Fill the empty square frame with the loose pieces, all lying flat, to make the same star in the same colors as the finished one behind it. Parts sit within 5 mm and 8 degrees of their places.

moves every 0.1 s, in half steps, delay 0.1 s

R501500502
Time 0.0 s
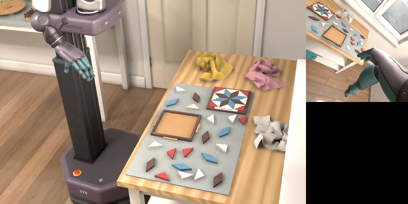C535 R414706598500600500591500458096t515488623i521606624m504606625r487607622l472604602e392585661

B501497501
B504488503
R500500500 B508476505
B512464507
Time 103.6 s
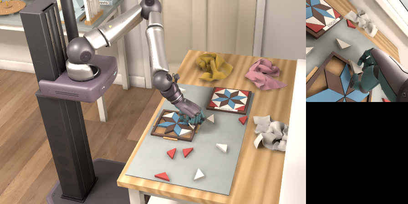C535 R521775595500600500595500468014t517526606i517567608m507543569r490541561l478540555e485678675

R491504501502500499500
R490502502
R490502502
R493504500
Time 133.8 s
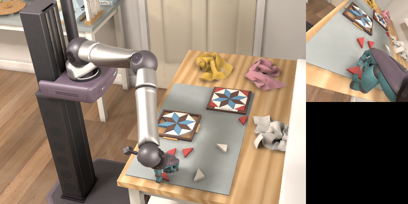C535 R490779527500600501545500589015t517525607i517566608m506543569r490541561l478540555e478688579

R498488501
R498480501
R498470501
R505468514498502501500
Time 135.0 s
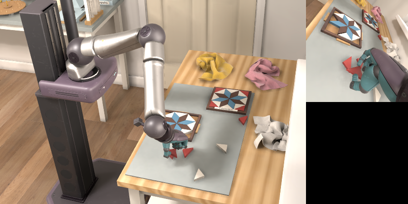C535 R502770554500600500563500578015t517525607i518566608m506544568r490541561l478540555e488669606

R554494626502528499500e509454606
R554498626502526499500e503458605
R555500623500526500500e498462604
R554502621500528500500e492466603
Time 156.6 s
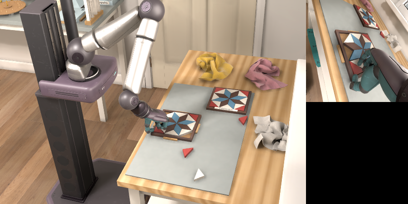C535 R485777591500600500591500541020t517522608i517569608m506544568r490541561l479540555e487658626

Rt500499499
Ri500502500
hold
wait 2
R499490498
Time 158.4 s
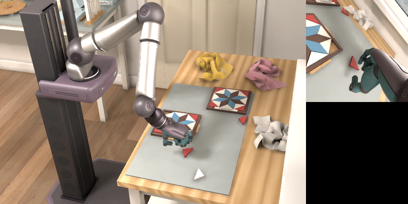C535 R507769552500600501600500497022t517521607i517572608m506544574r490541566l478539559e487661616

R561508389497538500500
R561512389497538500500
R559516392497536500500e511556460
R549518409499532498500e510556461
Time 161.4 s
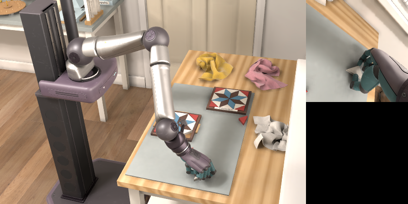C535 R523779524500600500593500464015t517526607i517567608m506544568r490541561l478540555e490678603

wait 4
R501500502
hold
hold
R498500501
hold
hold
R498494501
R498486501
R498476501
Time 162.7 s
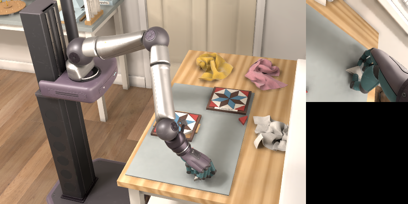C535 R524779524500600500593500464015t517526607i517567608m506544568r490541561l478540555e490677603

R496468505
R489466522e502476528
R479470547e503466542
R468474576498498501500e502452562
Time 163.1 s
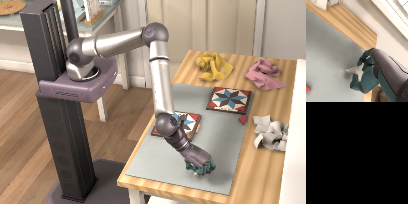C535 R522774528500600500593500464015t517526607i517567608m506544568r490541561l478540555e490673607

R460476599e497442573
R454480616e496442581
R450484621e492446582
R450488621503498500500e489450581
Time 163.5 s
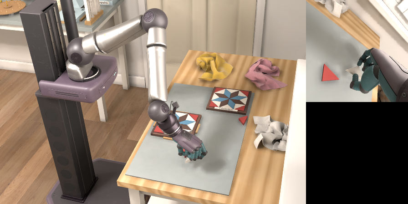C535 R515770545500600499593500464015t517526607i517567608m506544568r490541561l478540555e489663620

R450492621
R450494621
R450496621500498500500
R450500621
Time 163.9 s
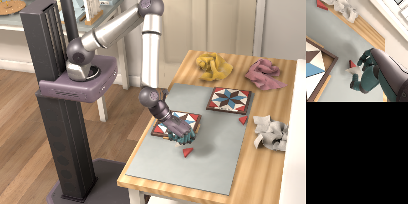C535 R507769566500600500594500465015t517526607i517567608m506544568r490541561l478540555e486655634

R450502621
R449506619501498502500
R449510619
R449514619
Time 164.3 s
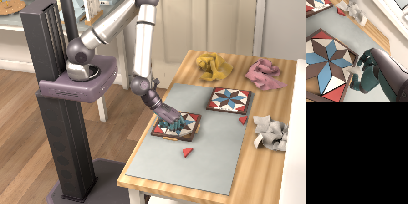C535 R499770584500600499594500466015t517526607i517567608m506544568r490541561l478540555e483652645

R451516615
R458518596
R469518574500498500500
R481514543
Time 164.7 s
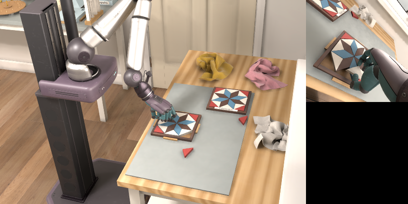C535 R491773604500600499594500466015t517526607i517567608m506544568r490541561l478540555e478653663

hold
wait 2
R497498500
hold
R497502500502498499500
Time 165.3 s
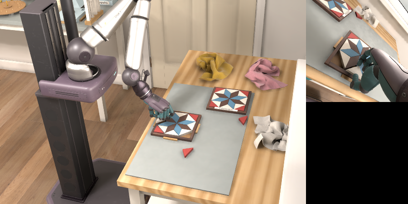C535 R490774607500600500594500467015t517526607i517567608m506544568r490541561l478540555e478654665

R497508500502496499500
R499512498502496499500
R500510497
R502506496
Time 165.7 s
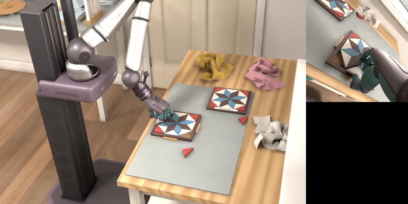C535 R490775607500600500595500469015t517526607i517567608m506544568r490541561l478540555e480656664

R507502495
R507502495
R505502497
R502504499
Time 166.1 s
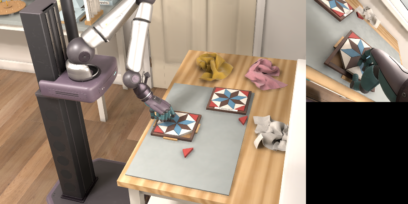C535 R492776606500600500595500469015t517526607i517567608m506544568r490541561l478540555e480657664

R497504500
R497504500i500498499
Rt501500500i500499500
Rt500498500i500502500
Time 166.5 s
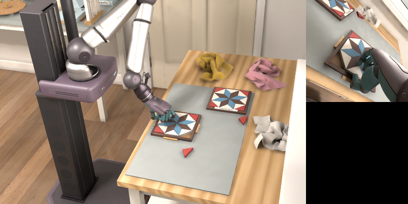C535 R492777606500600500595500469015t517526607i517567608m506544568r490541561l478540555e481658664

Rt499495501i499505500
Rt499495500
Rt499497500i499504500
Ri500503500
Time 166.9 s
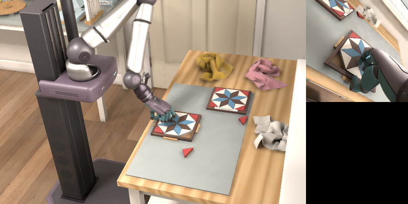C535 R492777606500600500595500469022t516521607i517571608m506544568r490541561l478540555e481658664

hold
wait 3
R499488498i499500501
R499478496
R507470478500504500500m500500502r500500501l500500501
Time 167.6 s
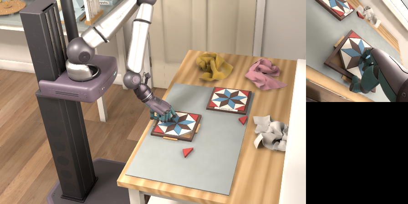C535 R492776606500600500595500469023t516521607i516573608m506544568r490541561l478540555e480656664

R516470457500508500500i500500499m500500504r500500502l500500502
R530472428500514500500m500500504r500500503
R538474405500518500500m500500503l500500502
R543478391500522500500t501501499m500500502r500500502
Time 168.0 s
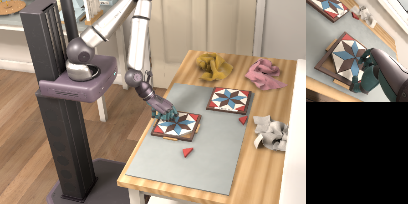C535 R495771598500600500593500464023t516520607i517573608m506544572r490540563l478540557e479651657

R544486386500522500500r500500502l501500501e513488422
R544494386500522500500m500500501l501500501
R546500384500522500500
R545508387500522500500l500499501
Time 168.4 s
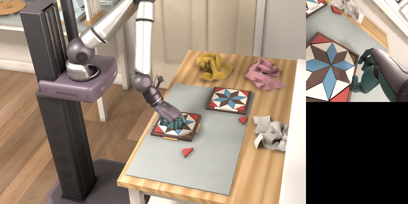C535 R503769579500600501588500452022t517521606i517573608m506544574r490540565l479540559e482651643

R545516390497522500500
R536522409497520500500
R528524432499516498500
R516516460
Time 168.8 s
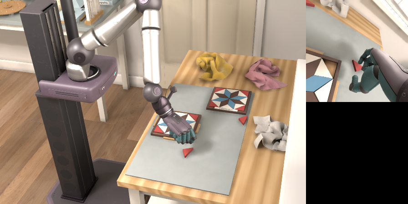C535 R511772562500600500581500442022t517521606i517573608m506544574r490540566l478539560e486656633

hold
hold
hold
hold
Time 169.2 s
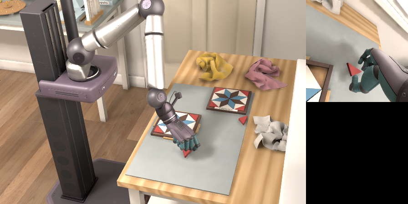C535 R513774558500600500580500439022t517521606i517573608m506544574r490540566l478539560e487658631

R497514500
R497526500
R497532500
R497526500
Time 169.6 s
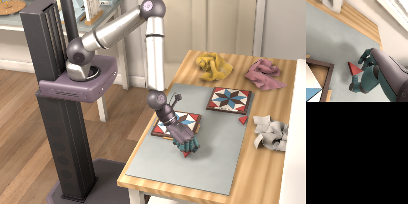C535 R513777558500600500580500440022t517521606i517573608m506544574r490540566l478539560e489661631

hold
hold
hold
Rt500505500i500495500
hold
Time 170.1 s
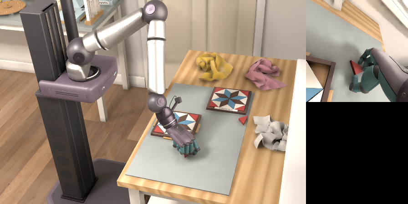C535 R512779558500600500580500439022t517522606i517573608m506544574r490540566l478539560e490663631

Ri500495500
Ri500495500
Rt500497500i500499500
Rt500499500i500498499m500500498r500500499l501501499
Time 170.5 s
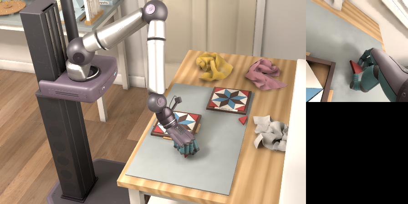C535 R512779558500600500580500439015t517525606i517567608m506544574r490540566l478539560e490663631

Ri500499499m500500497r500500497l501500498
Rt500502499i500497499m500500497l501500497
Rm500500497r500500497
Rt500502500m500500497l500501498
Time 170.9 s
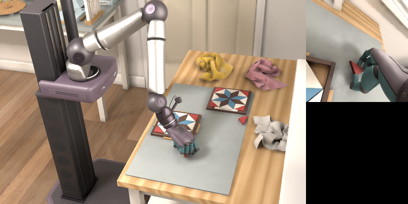C535 R512779558500600500580500439015t517525606i517566607m506544571r490540563l479539557e490663631

Rr500501498
Rl500501499
hold
R500498500
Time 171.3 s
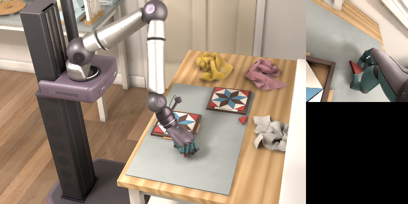C535 R512779558500600500580500440015t517526606i517567608m506544568r490541561l479540555e490663631

R500490500
R500482500
R497472500
R494468512500502500500
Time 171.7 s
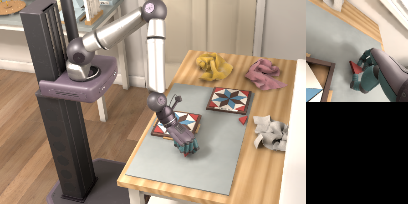C535 R513777558500600500580500440015t517526607i517567608m506544568r490541561l479540555e489661631

R487468534500508500500
R482470564500514500500
R475472593500520500500
R470476614500524500500
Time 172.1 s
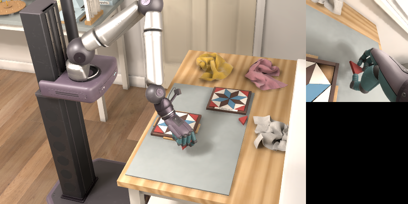C535 R510772567500600500575500434015t517526607i517567608m506544568r490541561l479540555e485654641

R464482623500526500500
R464488626501526502500
R464492626501526502500e438494641
R464498626501526502500e430506647
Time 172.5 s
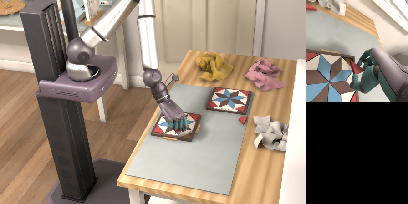C535 R504769588500600500564500423015t517526607i517567608m506544568r490541561l479540555e476650663

R464502626500526500500e421512644
R464508626500526500500e412506621
R464514623500526500500e410496595
R468518611500524500500e425488563
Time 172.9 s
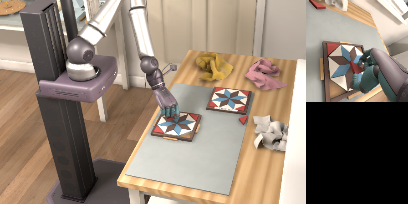C535 R498770610500600500552500414015t517526607i517567608m506544568r490541561l479540555e461652685

R473520590500520500500e446488538
R482518562501514502500e468490517
R491512533e486494505
Re496496498
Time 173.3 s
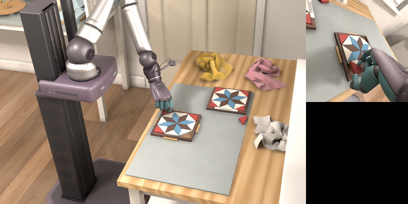C535 R495773622500600500543500410015t517526607i517567608m506544568r490541561l479540555e454651691

R498500501500500500500
hold
hold
R499506498502502499500
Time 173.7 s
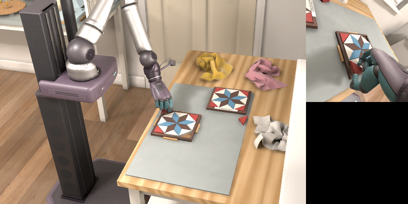C535 R495773623500600500543500410015t517526607i517567608m506544568r490541561l479540555e453651691

R498512497500504497500
R499514496
R499510496
R503504493
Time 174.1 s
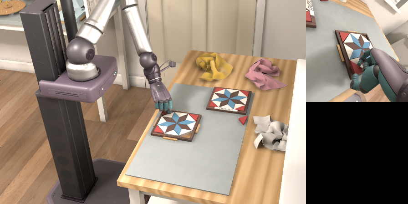C535 R495775622501600500542500409015t517526607i517567608m506544568r490541561l479540555e454653692

R503502490
hold
R499502496
R499504498
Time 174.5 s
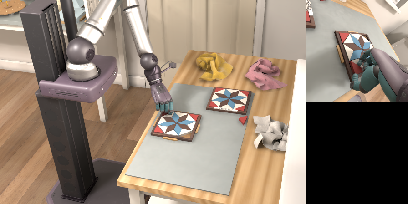C535 R496776621501600500542500409015t517526607i517567608m506544568r490541561l479540555e456654692

R499506498
Ri500499500
Rt500499500i500501500
Rt500496501i500503500
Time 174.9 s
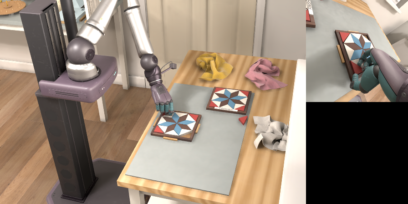C535 R496777621501600500542500409015t517526607i517567608m506544568r490541561l479540555e456655692

Rt499494502i499505500
Rt499497500i499505500m500500502r500500502l500500502
Rt500499499
Rm500500502
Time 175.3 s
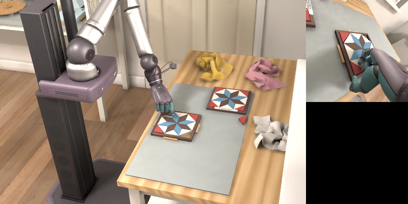C535 R496777621501600500542500409022t516521607i517572608m506544570r490541563l479540557e456655692

Ri500501500l500499500
hold
Ri500501500
hold
Ri500499500
Ri500499500
hold
R497494500
R497484500501500502500
R511476495500496503500m500500501r500499501l500500501
R536472489501490502500m500500502r500500502l500500502
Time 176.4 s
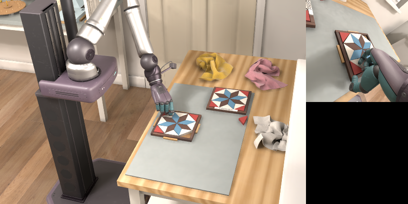C535 R496776621501600500542500409022t517521607i517572608m506544571r490541563l478539557e456654692

R568474482500484500500m500500503
R598474475500476500500r500500502
R619478470500472500500l501500501
R626482467500468500500
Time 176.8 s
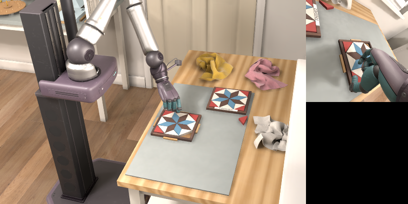C535 R508771619500600500551500414022t517521607i517572608m506544574r491541565l478539559e462648680

R629486465499468498500
R631490467499468498500
R631494467500468497500
R631496467502468499500
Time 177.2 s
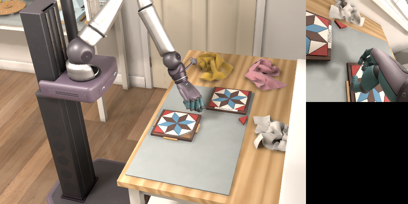C535 R530769613499600500566500425022t517521607i517572608m506544574r491541566l479539559e472646664

R629500468502468499500
R629504468500468497500
R629508468500468497500
R629514468500468497500
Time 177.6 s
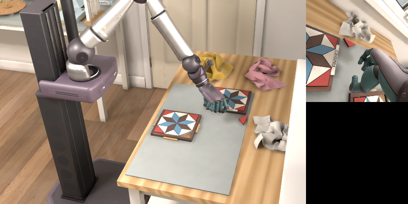C535 R553770608499600500579501439022t517521607i517572608m506544574r491541566l479539559e481649640

R617516469500470497500e536560364
R596518474502476499500e528562394
R563514482502484499500e520550432
R531510493e512530465
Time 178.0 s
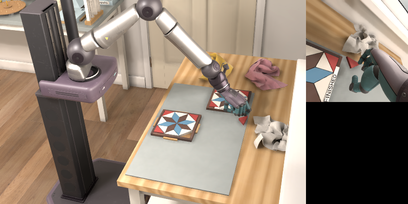C535 R572773603499600500588500453022t517521607i517572608m506544574r491541566l479539559e486658620

Re505514487
R500500500499498498500
hold
hold
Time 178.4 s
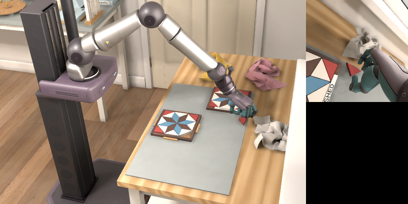C535 R575774603500600500589500455022t517521607i517572608m506544574r491541566l479539559e486659619

R498514501
R498528501
R498534501
R498526501
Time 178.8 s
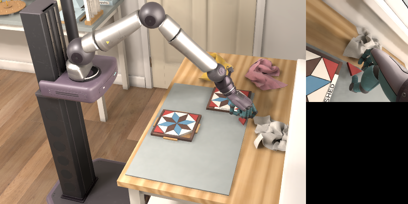C535 R575777603500600500589500455022t517521607i517572608m506544574r491541566l479539559e488662620

R497512500
hold
hold
R497500500t500505500i500495500
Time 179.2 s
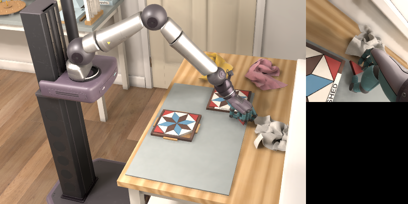C535 R575779603500600500589500455022t517521607i517572608m506544574r491541566l479539559e489663621

hold
Ri500495500
Rt500502500i500496500
Rt500499499i500498499
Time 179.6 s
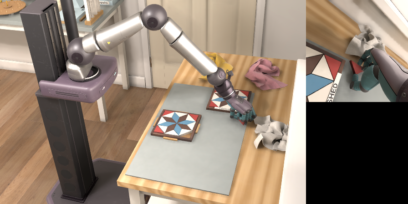C535 R575779603500600500589500455015t517525607i517567608m506544574r491541566l479539559e489663621

Rm500500498r499500498l500500498
Rt500502499i500497499m500500497r499500497
Rm500500497l500500497
Rm500500497r500500497
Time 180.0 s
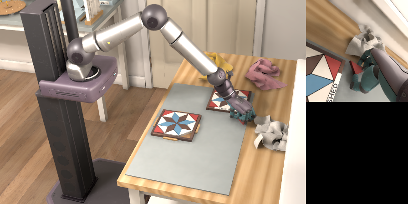C535 R575779603500600500589500455015t517525606i517566608m506544571r490540563l479539557e489663621

Rr500501498l500501498
Rm500500498r500501498
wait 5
R498498497
hold
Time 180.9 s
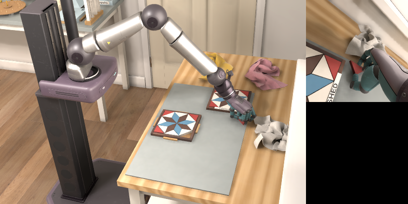C535 R575779603500600500589500455015t517525607i517567608m507544568r490541561l478540555e489663621

hold
R497498500
hold
hold
R497492500
